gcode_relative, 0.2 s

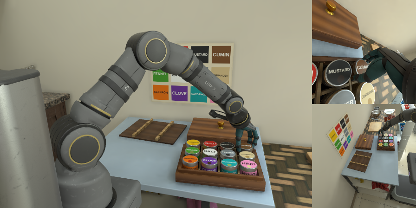R 471 -377 61, -1 0 -100, 76 -65 -1, 43, tips 13 10 104, 18 66 105, 3 66 105. Base. Camera -365 -323 478, 91 29 -30, 29 -95 -3

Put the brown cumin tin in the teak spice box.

G91 G1 X-0.8 Y0.9 Z-0.2 A0.0 B0.0 C0.0 S28.5
